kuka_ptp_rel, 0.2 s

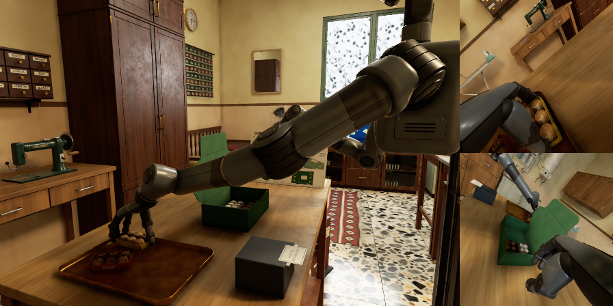R joints 7 28 11 115 67 -90 -42, 515 -275 170, 9 14 -99, 52 84 17, 28, tips 17 24 124, 26 69 125, 6 69 124, -15 69 121. L joints 48 35 -54 51 42 -38 34, 750 285 24, 2 1 -100, -100 -1 -2, 96, tips 17 13 122, 29 -102 125, 6 -107 124, -17 -99 122. Torso joints 693. Camera 149 899 400, 42 -89 -15, -91 -42 -1

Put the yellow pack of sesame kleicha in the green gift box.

R: GRIP(28.4)
L: PTP_REL {A1 -0.22, A2 0.70, A3 0.29, A4 1.35, A5 -0.19, A6 -0.70, A7 0.32}
L: GRIP(86.0)
